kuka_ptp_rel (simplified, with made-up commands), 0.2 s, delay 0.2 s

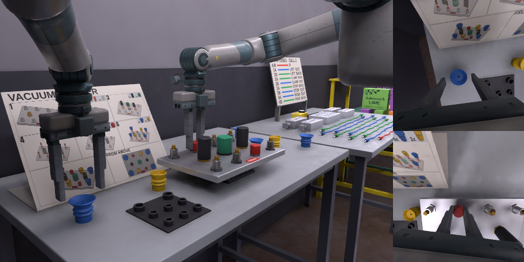R joints 76 6 -95 91 -104 84 -86, 548 79 86, 0 0 -100, -14 -99 0, 29. L joints 90 71 -116 106 82 -65 37, 504 483 74, 0 0 -100, 0 -100 0, 80. Torso joints 820. Base. Camera -118 797 340, 66 -72 -21, -74 -68 0

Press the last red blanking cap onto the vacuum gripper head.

R: GRIP(19.8)
L: PTP_REL {A1 -1.63, A2 -0.72, A3 -0.21, A4 -1.11, A5 -0.64, A6 1.66, A7 0.02}
